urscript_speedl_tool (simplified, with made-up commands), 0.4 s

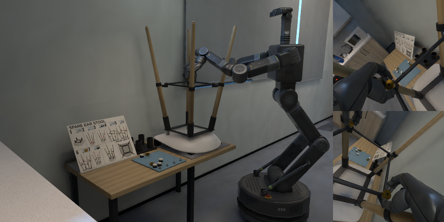R 179 219 2290, 1 100 4, -87 2 -49, 26, tips 15 29 124, 24 71 125, 6 69 125, -10 40 64, -21 39 58. L 168 218 1946, 0 100 -3, 82 1 57, 26, tips 15 -27 124, 24 -67 126, 6 -69 126, -10 -40 64, -21 -39 58. Base. Camera 1266, 0 21 98, 100 0 0

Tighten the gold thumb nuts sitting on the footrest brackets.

right: speedl(in_tool([0.002, 0.000, -0.001, 0.01, 0.01, 1.57]), a=5)
right: rq_move(239)
right: set_thumb([0.004, 0.032, -0.011])
right: set_index([-0.001, -0.021, -0.005])
right: set_middle([-0.002, -0.019, -0.005])
right: set_ring([0.000, 0.000, -0.012])
right: set_little([0.000, 0.002, -0.012])
left: speedl(in_tool([-0.003, 0.001, 0.001, 0.01, -0.02, 1.57]), a=5)
left: rq_move(191)
left: set_thumb([0.000, 0.002, 0.000])
left: set_index([-0.002, -0.001, -0.002])
left: set_middle([0.000, -0.001, 0.001])
left: set_ring([0.000, 0.000, 0.000])
left: set_little([0.000, 0.000, 0.000])
set_base([0.000, 0.000, 0.000])
